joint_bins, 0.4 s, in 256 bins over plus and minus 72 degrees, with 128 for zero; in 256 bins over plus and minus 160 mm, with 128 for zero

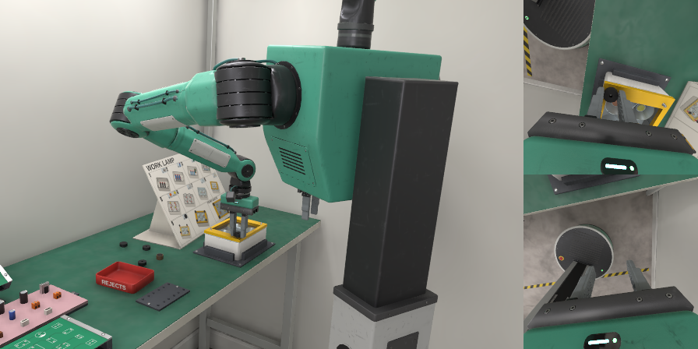R joints 66 45 -99 135 -120 85 63, 345 -151 180, 0 0 -100, 50 -87 0, 56. L joints 78 18 -115 100 72 -63 -147, 475 23 94, 0 -1 -100, 83 56 -1, 24. Torso joints 799. Base. Camera -737 696 635, 83 -51 -24, -51 -86 6

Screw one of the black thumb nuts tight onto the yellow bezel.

128 128 128 128 128 128 128 129 121 130 137 128 123 120 194 91 128 128 128 128
